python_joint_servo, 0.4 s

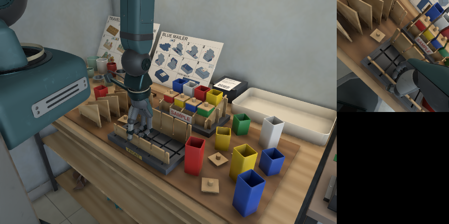R joints 17 53 134 -10 -1, 317 -62 64, -54 15 -83, 80 -23 -56, 10, tips 15 38 124, 22 63 101, 3 65 107. Torso joints 748. Base. Camera -184 -377 498, 80 32 -51, 37 -93 0
arm.servo_j([0.292, 0.922, 2.344, -0.172, -0.015])
arm.gripper.move(0.010)
arm.move_thumb(0.015, 0.038, 0.124)
arm.move_index(0.022, 0.063, 0.101)
arm.move_middle(0.003, 0.065, 0.107)
torso.move(0.748)
base.move(0.000, 0.000, 0.000)

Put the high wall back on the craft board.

arm.servo_j([0.292, 0.732, 2.357, 0.012, -0.007])
arm.gripper.move(0.011)
